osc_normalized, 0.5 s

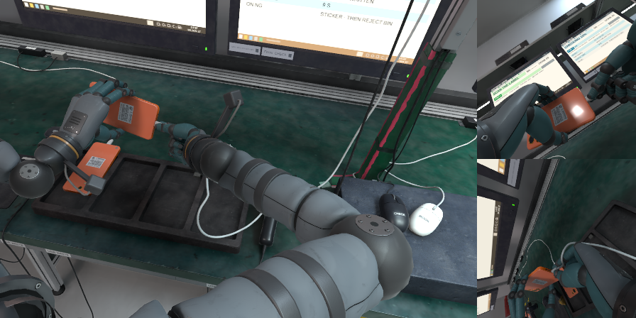R 499 91 1003, 4 100 -2, 75 -4 -66, 0, tips 10 50 121, 15 63 128, 6 45 63, -10 43 56, -22 42 51. L 491 176 1004, 89 7 -46, -46 -2 -89, 71, tips 10 -4 124, 20 -89 125, 4 -90 125, -12 -92 121, -28 -85 109. Camera 70 -272 1409, 69 29 -66, 45 -89 8

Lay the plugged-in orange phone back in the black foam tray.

[0.010, -0.066, -0.012, 0.000, 0.000, 0.000, 1.00, 0.000, 0.000, 0.000, 0.000, 0.000, 0.000, 0.000, 0.000, 0.000, 0.000, 0.000, 0.000, 0.000, 0.000, 0.000, 0.000, -0.002, 0.000, 0.000, 0.000, 0.000, -0.15, -0.037, 0.018, 0.002, 0.001, -0.013, 0.000, -0.003, -0.008, -0.001, 0.000, 0.000, 0.000, 0.000, 0.000, 0.000]
